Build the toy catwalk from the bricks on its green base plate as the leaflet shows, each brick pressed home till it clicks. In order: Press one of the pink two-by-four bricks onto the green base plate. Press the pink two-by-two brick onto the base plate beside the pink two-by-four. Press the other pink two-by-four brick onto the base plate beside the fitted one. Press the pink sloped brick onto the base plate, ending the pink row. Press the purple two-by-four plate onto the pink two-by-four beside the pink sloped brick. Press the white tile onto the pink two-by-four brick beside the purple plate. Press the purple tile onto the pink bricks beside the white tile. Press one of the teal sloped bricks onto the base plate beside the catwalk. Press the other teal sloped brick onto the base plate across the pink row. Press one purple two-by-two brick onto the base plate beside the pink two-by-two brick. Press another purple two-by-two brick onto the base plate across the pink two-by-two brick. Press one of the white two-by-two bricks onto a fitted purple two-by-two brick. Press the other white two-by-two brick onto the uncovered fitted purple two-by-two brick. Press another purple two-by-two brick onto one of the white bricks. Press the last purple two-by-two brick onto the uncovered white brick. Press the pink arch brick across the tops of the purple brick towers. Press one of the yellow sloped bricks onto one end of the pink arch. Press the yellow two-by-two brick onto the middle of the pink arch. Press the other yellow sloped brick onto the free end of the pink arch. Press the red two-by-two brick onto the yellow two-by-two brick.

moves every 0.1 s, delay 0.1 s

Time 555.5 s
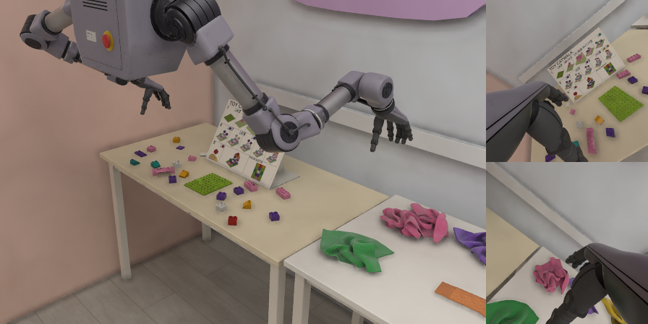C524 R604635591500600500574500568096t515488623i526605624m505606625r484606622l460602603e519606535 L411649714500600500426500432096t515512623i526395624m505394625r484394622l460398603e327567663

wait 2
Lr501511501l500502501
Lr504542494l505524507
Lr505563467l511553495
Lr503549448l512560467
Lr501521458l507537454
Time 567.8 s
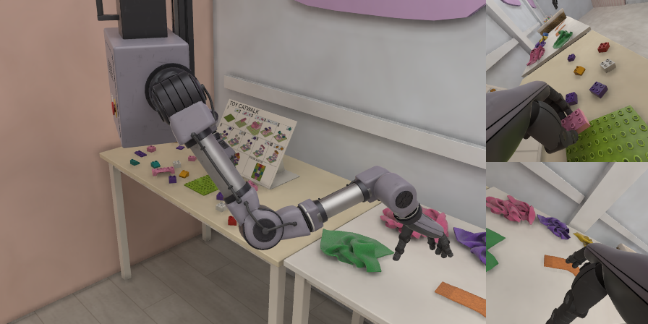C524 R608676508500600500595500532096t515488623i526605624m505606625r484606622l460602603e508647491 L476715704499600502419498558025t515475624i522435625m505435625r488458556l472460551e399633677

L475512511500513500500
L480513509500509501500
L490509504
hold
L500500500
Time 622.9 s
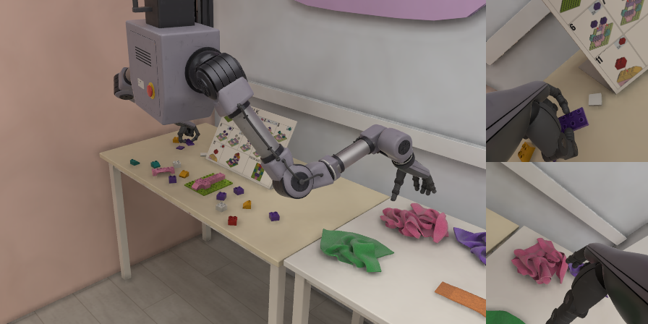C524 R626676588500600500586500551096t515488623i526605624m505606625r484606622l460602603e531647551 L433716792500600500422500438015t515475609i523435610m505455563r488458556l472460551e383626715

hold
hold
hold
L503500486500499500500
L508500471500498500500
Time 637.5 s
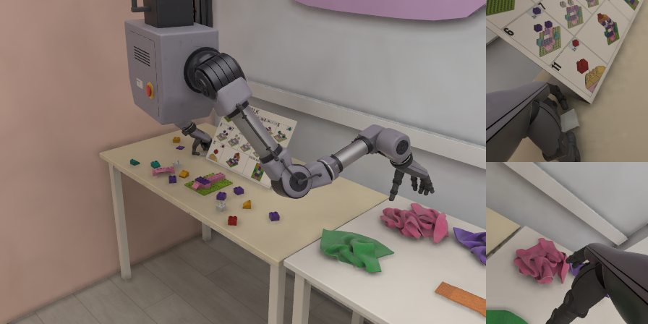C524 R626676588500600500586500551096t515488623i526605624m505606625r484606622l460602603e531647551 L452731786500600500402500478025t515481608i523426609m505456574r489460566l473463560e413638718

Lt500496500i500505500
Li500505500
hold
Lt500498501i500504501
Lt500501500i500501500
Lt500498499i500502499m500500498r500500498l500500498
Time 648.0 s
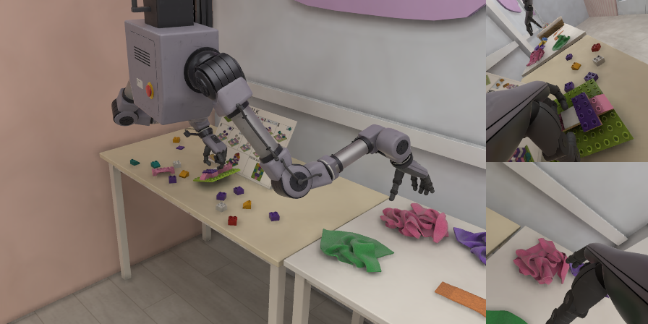C524 R626676588500600500586500551096t515488623i526605624m505606625r484606622l460602603e531647551 L470714716499600496420501559025t515482609i523426609m505457574r489460566l473462559e385645693

hold
hold
Li500499500
hold
hold
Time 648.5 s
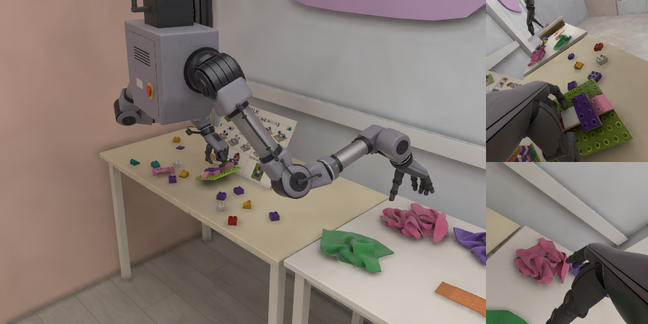C524 R626676588500600500586500551096t515488623i526605624m505606625r484606622l460602603e531647551 L471713718499600496420501559026t515482609i523426609m505457574r489460566l473462559e387646695

hold
Li500501500
hold
hold
hold
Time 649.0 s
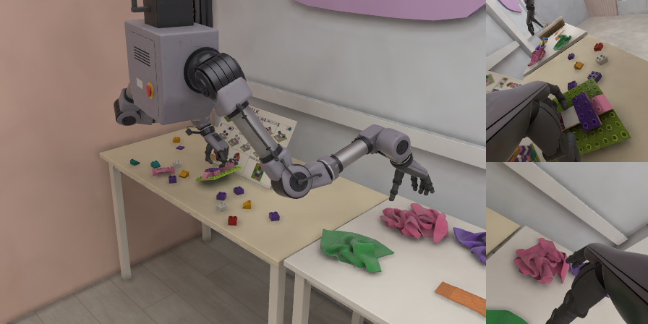C524 R626676588500600500586500551096t515488623i526605624m505606625r484606622l460602603e531647551 L471713718499600496420501559026t515482609i523425610m505457574r489460566l473462559e387646695

hold
hold
hold
hold
hold
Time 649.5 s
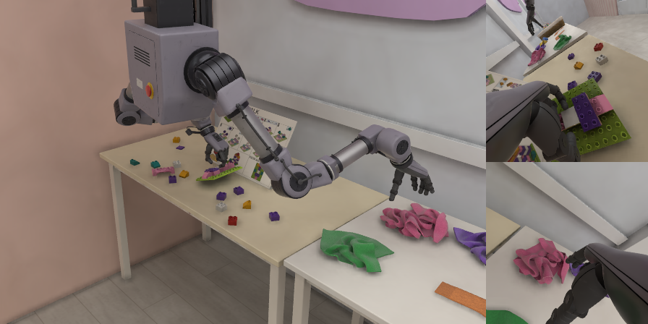C524 R626676588500600500586500551096t515488623i526605624m505606625r484606622l460602603e531647551 L471713718499600496420501559026t515482609i523426610m505457574r489460566l473462559e387646695

hold
hold
hold
hold
Li500501499
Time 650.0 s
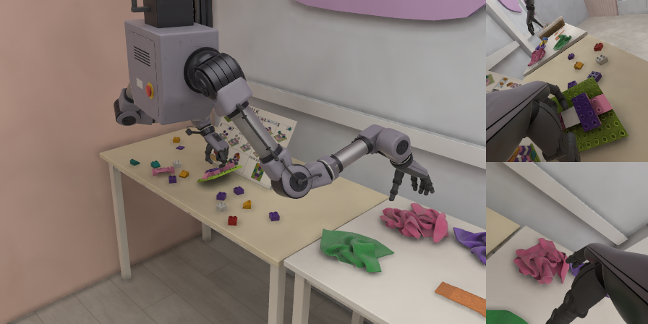C524 R626676588500600500586500551096t515488623i526605624m505606625r484606622l460602603e531647551 L471713718499600496420501559026t515482609i523426610m505457574r489460566l473462559e387646695

hold
hold
hold
hold
hold
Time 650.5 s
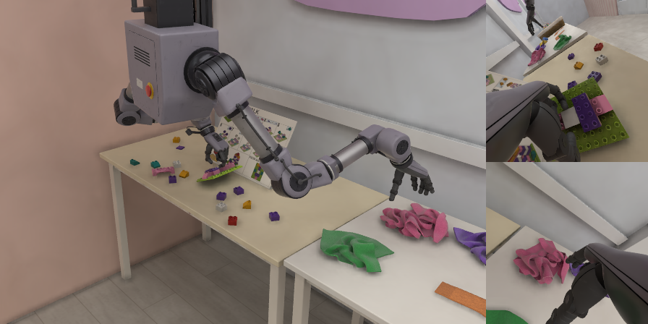C524 R626676588500600500586500551096t515488623i526605624m505606625r484606622l460602603e531647551 L471713718499600496420501559026t515482609i523426609m505457574r489460566l473462559e387646695

hold
Li500499500
hold
hold
hold
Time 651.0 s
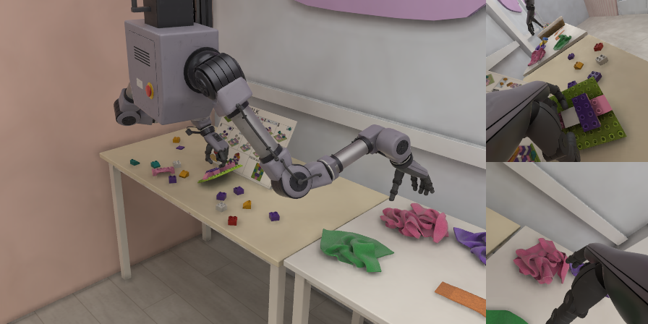C524 R626676588500600500586500551096t515488623i526605624m505606625r484606622l460602603e531647551 L471713718499600496420501559026t515482609i523425610m505457574r489460566l473462559e387646695

hold
Li500501500
hold
hold
L498500498
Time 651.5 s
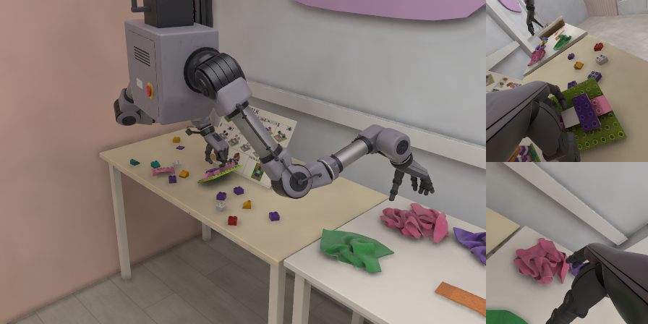C524 R626676588500600500586500551096t515488623i526605624m505606625r484606622l460602603e531647551 L471713718499600496420501559026t515482609i523426610m505457574r489460566l473462559e387646695

L496500496
L492501493
L490502492
L490504491
L490506490
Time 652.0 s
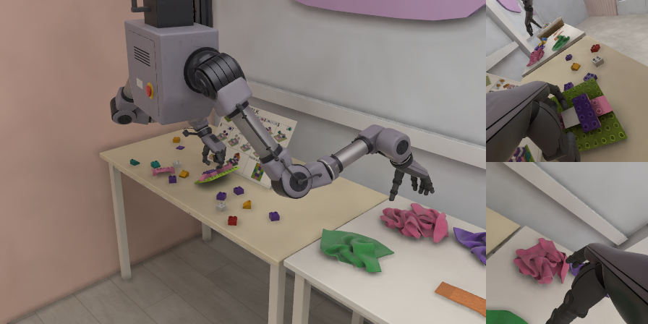C524 R626676588500600500586500551096t515488623i526605624m505606625r484606622l460602603e531647551 L467714715499600497420501559026t515482609i523426610m505457574r489460566l473462559e384644694

L490508490
L491509491
L493509494
L496509496
L497508497
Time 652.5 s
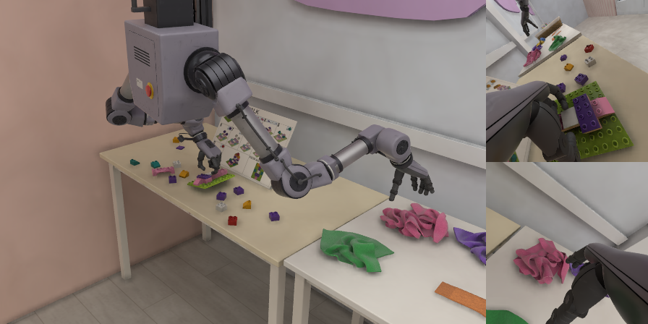C524 R626676588500600500586500551096t515488623i526605624m505606625r484606622l460602603e531647551 L463718711499600496420501559026t515482609i523426610m505457574r489460566l473462559e380644691

L498507498
L499505499
L500504500
L500504501
L500503501
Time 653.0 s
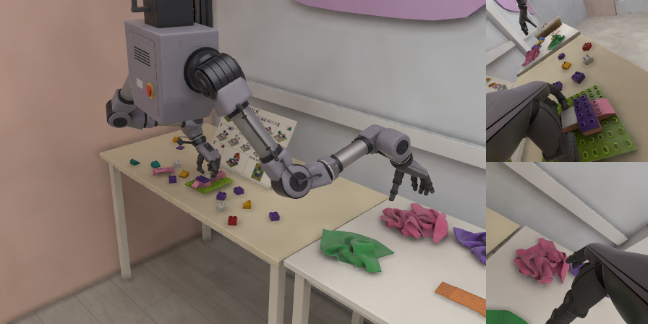C524 R626676588500600500586500551096t515488623i526605624m505606625r484606622l460602603e531647551 L462721710499600496420501559026t515482609i523426610m505457574r489460566l473462559e381645688

hold
hold
L500502500
L500503500
L501503499
L502502498
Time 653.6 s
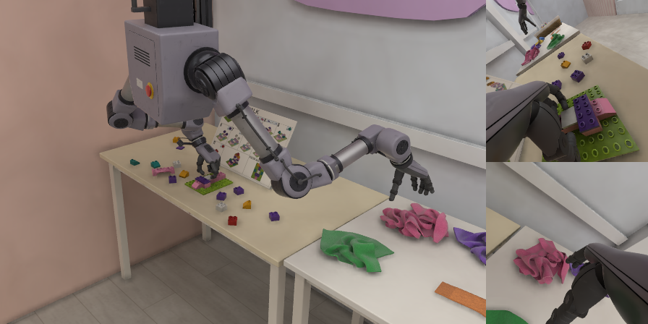C524 R626676588500600500586500551096t515488623i526605624m505606625r484606622l460602603e531647551 L462723710499600496420501559026t515482609i523426610m505457574r489460566l473462559e382646688

L502503497
L503503497i500499500
L503502496i500498501
L503502496i500497502
L502501497i500496502
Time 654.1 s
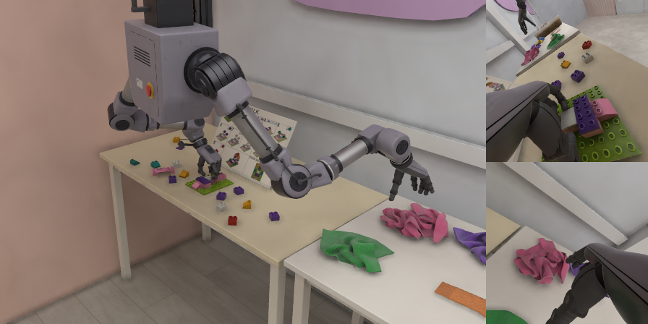C524 R626676588500600500586500551096t515488623i526605624m505606625r484606622l460602603e531647551 L463723709499600496420501559024t515482609i523428608m505457574r489460566l473462559e383648686

Li500495502
Li500495502
hold
Li500496503
hold
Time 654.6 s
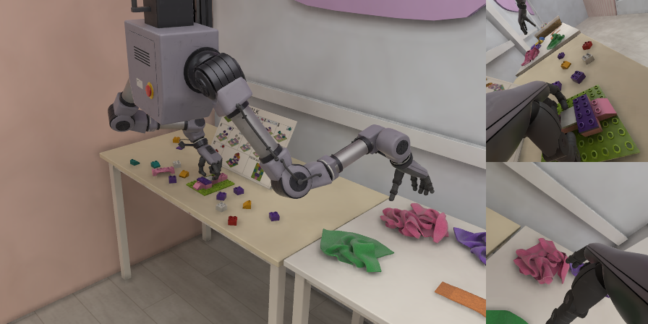C524 R626676588500600500586500551096t515488623i526605624m505606625r484606622l460602603e531647551 L464723708499600496420501559025t515482609i523426609m505457574r489460566l473462559e383648685

L500501499502500502500t500495500i500498502
L501498498504500505500t500491500i500499501
L503497498506500506500t500489500
L503498498505500504500t500491500
L503498498503500503500
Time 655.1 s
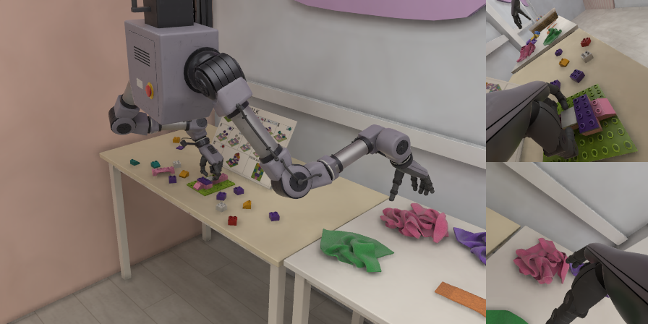C524 R626676588500600500586500551096t515488623i526605624m505606625r484606622l460602603e531648551 L464722708493600502420493559016t515473609i523426610m505457574r489460566l473462559e385650683

L503499498t500497500
L503500498501500500500t500503500i500501499
L502501497t501506499i500505498m500500499r500500499l500500499
L502500497m500500498r500500498
L503500498498500498500t500501499i499506499m500500497l500500498
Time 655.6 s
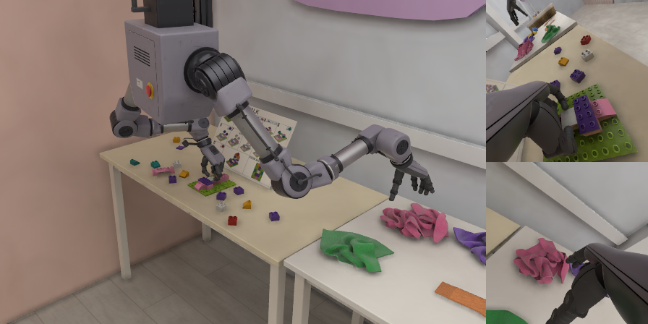C524 R626676588500600500586500551096t515488623i526605624m505606625r484606622l460602603e531647551 L465722707492600504420491559015t516473608i523428609m505457574r489460565l473462559e386652679

L502501499495500495500t500497499i500505499r500500498
L500502501491500492500t500496499i500505499m500500498l500499498
L499502501489500490500t500495499i499505499r500500498
L499502501489500490500m500500498
L500502501492500493500t500494498i499507497l500500499
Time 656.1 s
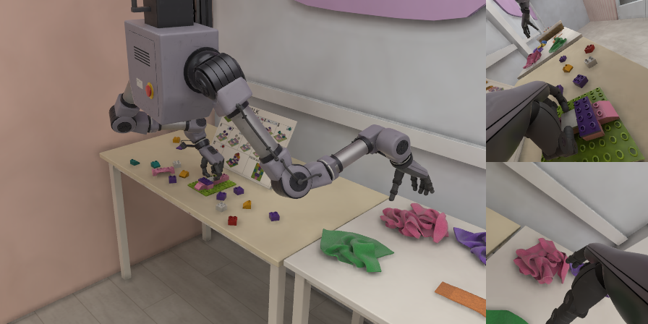C524 R626676588500600500586500551096t515488623i526605624m505606625r484606622l460602603e531647551 L466723706503600491420508559013t516472607i523431610m505457570r489460562l473462556e385649685

L500501500t500494499i499509496
Lt500493499i499510495m500500499r500499499l500500499
Li499511495
hold
Lt500496499i499506497
Lt500500499i500499500r500501501
Lt500501500
Li500499500
Lt500502500i500498500
